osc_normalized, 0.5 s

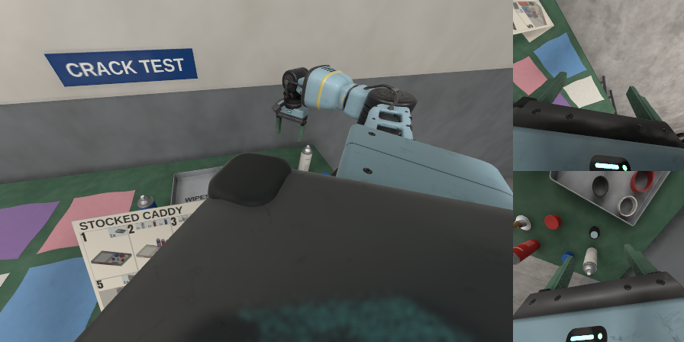R 249 -745 241, 1 0 -100, 99 -17 0, 89. L 524 274 463, 0 0 -100, 0 100 0, 110. Base. Head -63 41. Camera 55 -75 646, 34 -67 -66, -89 -45 0

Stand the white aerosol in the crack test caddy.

[-0.335, -0.455, -0.126, -0.006, 0.004, 0.003, -0.56, 0.000, 0.000, 0.000, 0.000, 0.000, 0.000, -1.00, 0.000, 0.000, 0.000, 0.000, 0.000]
